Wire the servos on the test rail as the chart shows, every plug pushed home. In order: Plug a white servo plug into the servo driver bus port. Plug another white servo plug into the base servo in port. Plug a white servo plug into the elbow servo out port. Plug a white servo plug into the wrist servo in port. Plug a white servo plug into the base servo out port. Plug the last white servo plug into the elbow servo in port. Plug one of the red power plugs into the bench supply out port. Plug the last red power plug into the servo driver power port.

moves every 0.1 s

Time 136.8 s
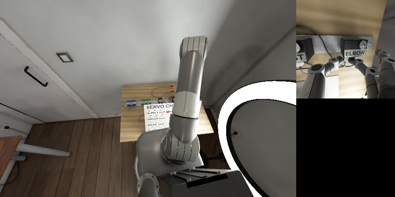C558 R599727381526596504596473507015t500480676i530597676m500518678r470595676e547571352

hold
hold
Rm500498499
Rt500504500i500528481m500499500r500530480
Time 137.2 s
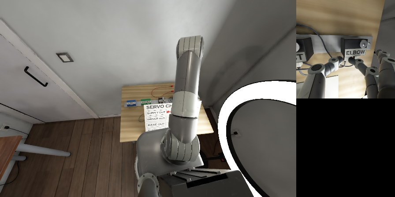C558 R599727381529596505595471508014t500480676i530598675m500518678r470596676e545571353

Rm500499500
Rt500504500m500500501
Rt500503499i500506495m500493498r500507494
Rt500509496i500498502m500481492r500496503
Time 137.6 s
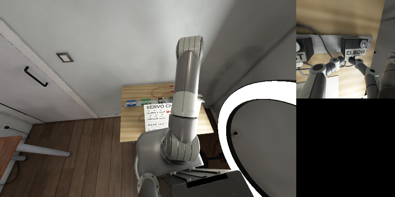C558 R599727381529596505595471508012t500483676i530624658m500518678r470623658e545571353

Rt500516492i500493506m500471485r500494505
Rt500518491i500491508m500470485r500492506
Rt500518492i500491507r500492506
Ri500492506r500492505
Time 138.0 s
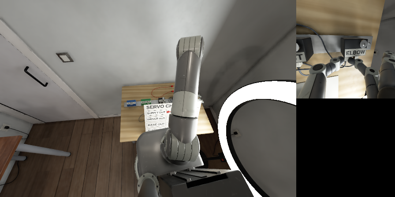C558 R599727381529596505595471508009t500484675i530612667m500516677r470614665e545571353

Ri500495504r500492505
Ri500498501r500492505
hold
R500500500i500499501r500494504
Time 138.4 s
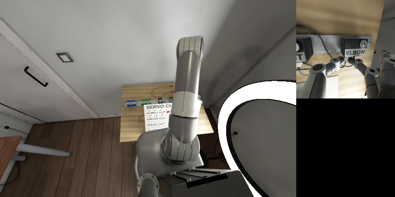C558 R599727381529596505595471508009t500484675i530608670m500516677r470606670e545571353

R500500501500499499500i500496503r500494504
R500500502r500493504
R500500503500499500500i500499500r500493504
R500500505
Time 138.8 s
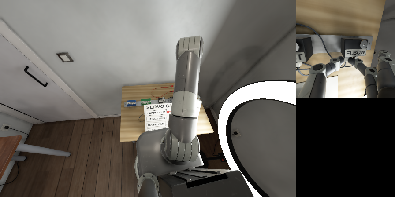C558 R599727381529596505595471509008t500484675i530604673m500516677r470598675e545572353

R500500507
R499500508i500505497r500498501
R499500509
hold
